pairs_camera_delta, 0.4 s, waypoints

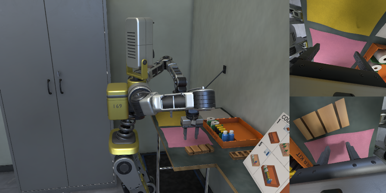R 252 223 1324, 1 92 39, -99 6 -12, 51. L 226 116 1507, 1 98 18, 99 -3 11, 110. Base. Camera 674, -1 -95 -31

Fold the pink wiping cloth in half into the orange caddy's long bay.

R: position x=+1 y=+0 z=+0 | L: position x=-2 y=+3 z=+5 rotation rx=+2.7 ry=-0.8 rz=-1.0 | base forward=+0 left=+0 turn_left=+0.0
